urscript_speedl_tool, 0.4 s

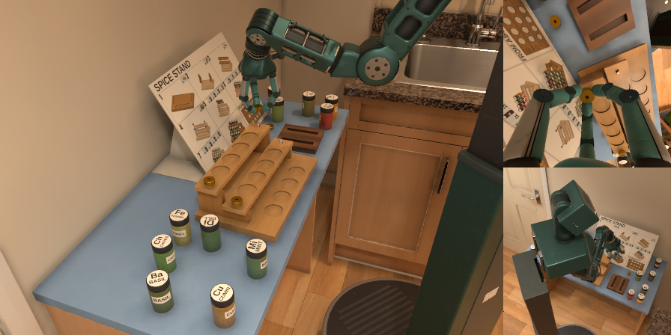R 4 525 1041, 1 100 1, 23 1 -97, 20, tips 0 -18 152, 15 9 152, -17 10 152. Base. Camera 680, -2 57 82, 100 3 0

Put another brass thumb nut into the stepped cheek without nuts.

speedl(in_tool([-0.017, 0.032, -0.013, -0.01, -0.01, -0.43]), a=5)
rq_move(245)
set_thumb([0.000, 0.000, 0.000])
set_index([0.000, 0.000, 0.000])
set_middle([0.000, 0.000, 0.000])
set_base([0.000, 0.000, 0.000])
